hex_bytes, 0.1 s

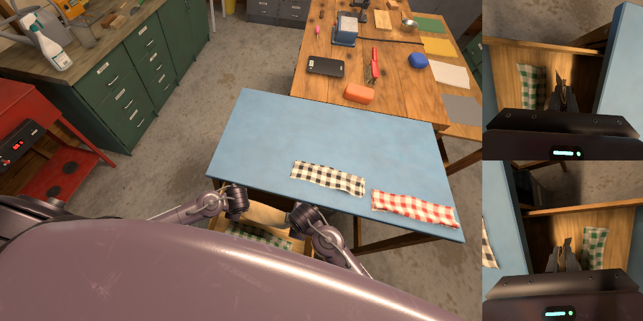R 202 733 177, 16 97 19, -26 23 -94, 10. L -20 734 241, -3 97 24, 27 -22 94, 8. Base. Camera 1618, 0 86 52, 100 0 0

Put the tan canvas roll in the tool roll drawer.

7FD813856800800800F3B7FB7EC846800800800F34800800800
